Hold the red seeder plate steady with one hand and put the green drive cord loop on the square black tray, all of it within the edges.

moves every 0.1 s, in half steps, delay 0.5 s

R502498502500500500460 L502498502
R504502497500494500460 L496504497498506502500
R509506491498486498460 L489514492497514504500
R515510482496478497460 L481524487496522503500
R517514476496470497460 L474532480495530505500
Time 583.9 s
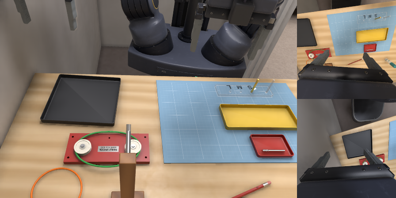C546 R443575385500600500599500485110e469508459 L543567355500600500599500484110e597509412

R520518470497464496460 L471538478493536507500
R520518470497462496460 L471538478493538509500
R520518470497462496467 L470538480493538507500
R520518472495464495500 L468536480493536507500
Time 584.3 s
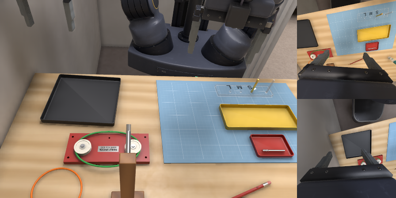C546 R444575384501600500599499489094e468508458 L542569354499600499598501480110e596509411

R520518472495466495500 L469538478493536507500
R520518470497464496500 L469538478493536509500
R520518470496462497500 L470538480493536509500
R520518470496462497500 L470538480493536509500
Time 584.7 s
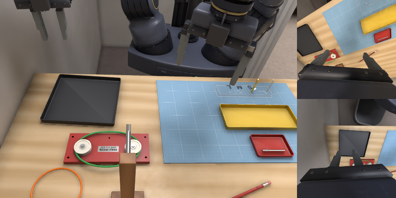C546 R448579378504600498599496514037e467509454 L536576349494600496590504456110e594511407

R522518473495464495500 L468538480493538507500
R520518472495464495500 L468536480493538507500
R520518472497464496500 L468538480493536507500
R520516472497464496500 L468536480493536509500
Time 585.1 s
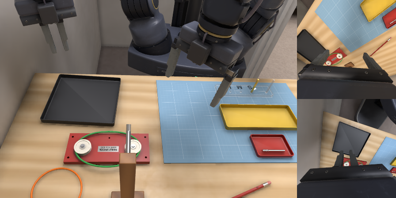C546 R451583371508600497592494539018e466510448 L529585344487599494575505434110e592514402

R522518471497462496500 L468538480493536509500
R522518473495464495500 L470536480493536507500
R520518472495464495500 L470538480493536507500
R520518472497464496500 L470536480493536507500
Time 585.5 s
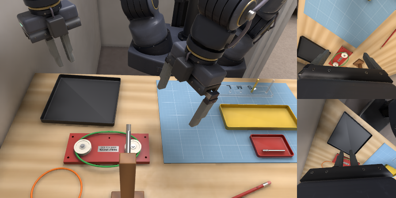C546 R456588364512599497575493565018e465512442 L521594339479598494551505414110e590518395

R520518472496464497500 L474530484495530507500
R520518472494464497500 L481522487495522505500
R520516472495464495500 L491514495497514504500
R520518474497464496500 L496504499498506502500
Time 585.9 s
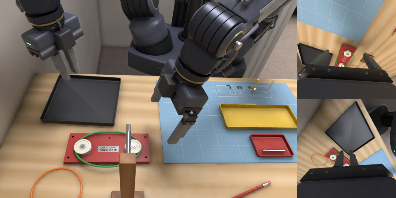C546 R459592359516599498557492582018e463514435 L515601335473596495529504404110e588524388

R520518472497464496500
R520518474497464496500
R520518474497464496500
R520518472495462495500
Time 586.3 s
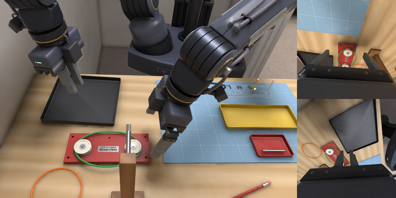C546 R463596352519598500533494594018e461518428 L509608331468595498507501400110e586531381

R520518472495464495500
R518518472496464497500
R517516476496468497500
R514510484496476497500
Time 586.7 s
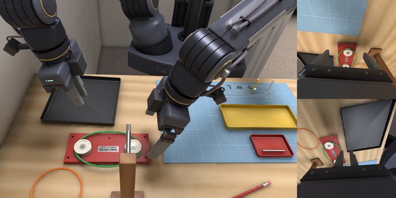C546 R467600346523597503504496600018e460522420 L508609331468595498504500400110e585532380

R509506493498486498500
hold
R502500500
hold
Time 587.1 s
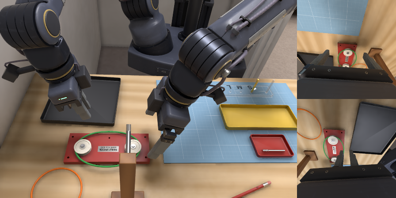C546 R471604340524597507480498598018e459528413 L508609331468595498504500400110e585532380

hold
hold
R502496502
R503496504 L504498503
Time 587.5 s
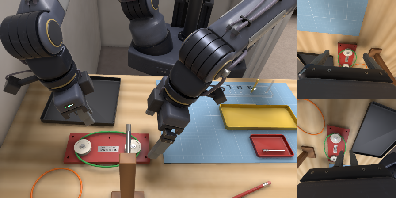C546 R472606337525597509468500595018e459531409 L508609331468595498504500400110e585532380

R503496504
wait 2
R502500500 L500502502
R504516501 L492520501
R508532501 L484542498
R510546501 L482554498
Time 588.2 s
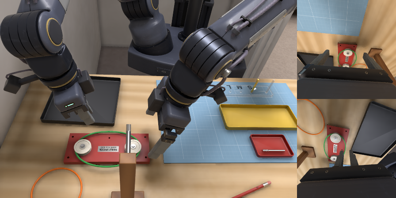C546 R472606338525597508469500595018e459531409 L509609331468595498504500400110e586532381

R510548501 L482550498
R510542503 L486540500
R508528503 L490530501
R508522503 L496516501500500502500
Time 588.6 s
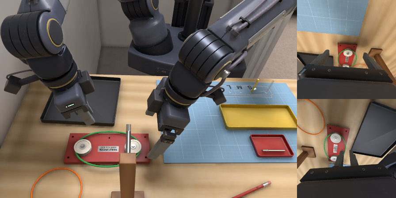C546 R473607338525597508469500595018e459531409 L508610331468595498504500400110e585533380

R508518503
R506512503 L502498500
hold
hold
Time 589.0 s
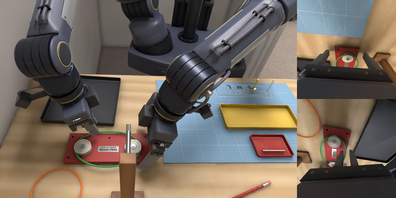C546 R474617338525597509469500595018e459534407 L504621330468595499504500400110e581538377

hold
R502498502498500502482 L502498502500500500460
L502498502500500500460
R502498502500500500500 L502498502500500500460
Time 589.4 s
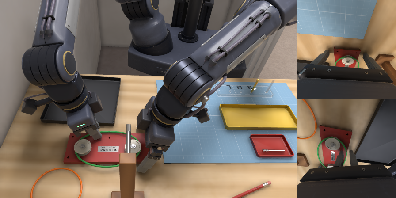C546 R476621338525597508469500595018e458535406 L503623330467594499504500400110e580539376

hold
L502500502500500500460
L502500502500500500460
L502498502500500500460
L502498502500500500490
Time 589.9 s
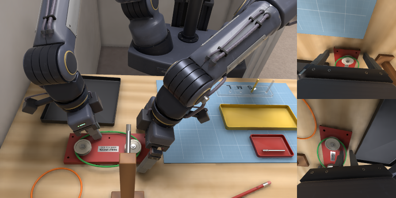C546 R475621338524597508469500595018e458534406 L503623330467594499504500400110e580539376

R496494497500496500500 L502498502500500500490
R483486492500488500500 L502498502500500500490
R472480486500478500500
R462474479498470502500
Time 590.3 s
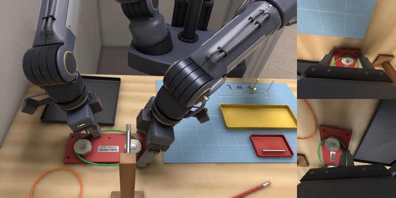C546 R475621338525597508469500595003e458534406 L503623330467594499504500400081e580539376

R465476475498470502500
R471480472500472500500
R485486478500478500500
R500490488500486500500
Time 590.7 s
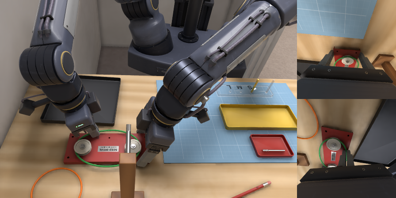C546 R474620337524597509465500594003e458535405 L503623330467594499504500400081e580539376

R521492507498496502500
R545494526498504500500
R563492541498510500500
R573490544498514498500
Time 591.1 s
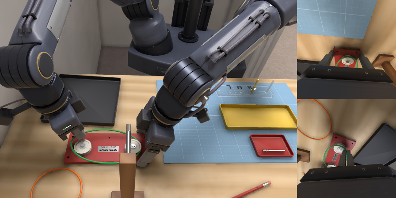C546 R466615332522597513446501584003e458541401 L503623330467594499504500400081e580539376

R568484535496516497500
R556480522494518497500
R540472505492520497500
R527464492489522494500
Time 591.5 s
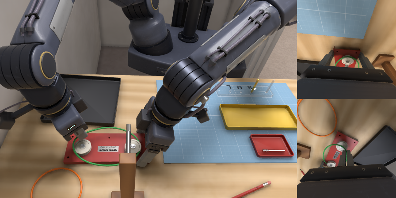C546 R470614332521597514442501582003e459539401 L503623330467594499504500400081e580539376

R518456482485524492500
R513450476483528492500
R502446468483532494500
R493448463482534496500
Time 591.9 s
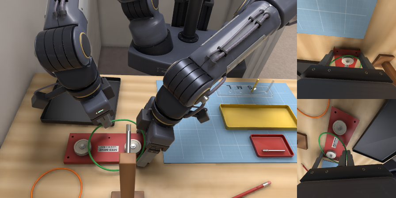C546 R483611339524597508452504587003e461530408 L503623330467594499504500400081e580539376

R485446464484532496500
R484446468490526499500
R489446476494520499500
R496448487
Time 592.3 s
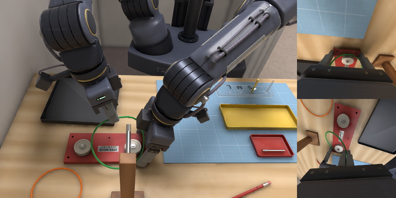C546 R487603335528596494469515594003e462526414 L503623330467594499504500400081e580539376

R498460498498504500500
R500478500
hold
hold
